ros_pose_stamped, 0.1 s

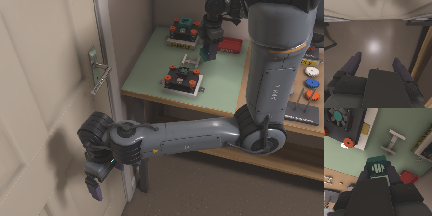R 305 -262 82, 0 -1 -100, 73 -68 0, 48. L 330 380 71, 0 0 -100, 0 -100 0, 94. Base. Camera -23 729 852, 33 -61 -72, -88 -47 0
right_pose: {position: {x: 0.3048, y: -0.2621, z: 0.0822}, orientation: {x: 0.917, y: 0.399, z: -0.002, w: 0.002}}
right_gripper: {position: 0.0481}
left_pose: {position: {x: 0.3300, y: 0.3801, z: 0.0705}, orientation: {x: -1.000, y: 0.000, z: 0.000, w: 0.000}}
left_gripper: {position: 0.0940}
base: {forward: 0.0000, left: 0.0000, turn_left: 0.000}

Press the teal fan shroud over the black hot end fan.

right_pose: {position: {x: 0.3146, y: -0.2351, z: 0.0892}, orientation: {x: 0.982, y: 0.186, z: -0.001, w: -0.002}}
right_gripper: {position: 0.0369}
left_pose: {position: {x: 0.3302, y: 0.3799, z: 0.0705}, orientation: {x: -1.000, y: 0.000, z: 0.000, w: 0.000}}
